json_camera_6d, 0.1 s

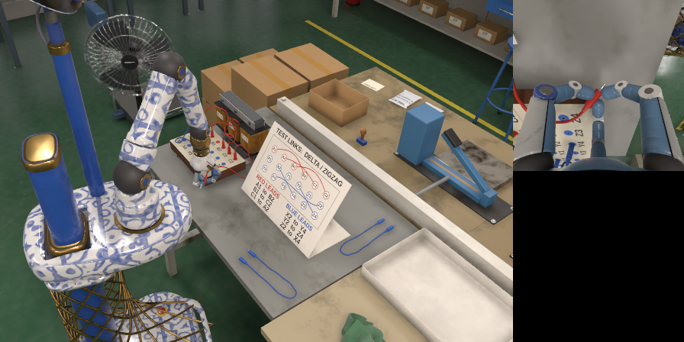R -199 45 1953, 0 75 66, -100 5 -6, 12, tips 0 -15 131, 13 7 132, -11 6 130. Base. Camera 1359, 1 -76 -65
{"arm": {"position": [-0.199, 0.045, 1.953], "rotation": [0.072, 0.655, -0.753, -0.997, 0.046, -0.056], "gripper": 0.012, "thumb": [0.000, -0.015, 0.131], "index": [0.013, 0.007, 0.132], "middle": [-0.011, 0.006, 0.130]}, "base": [0.000, 0.000, 0.000]}

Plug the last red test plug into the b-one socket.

{"arm": {"position": [-0.200, 0.050, 1.961], "rotation": [0.133, 0.651, -0.747, -0.991, 0.086, -0.102], "gripper": 0.000, "thumb": [0.000, -0.011, 0.130], "index": [0.012, 0.003, 0.130], "middle": [-0.009, 0.002, 0.129]}, "base": [0.000, 0.000, 0.000]}
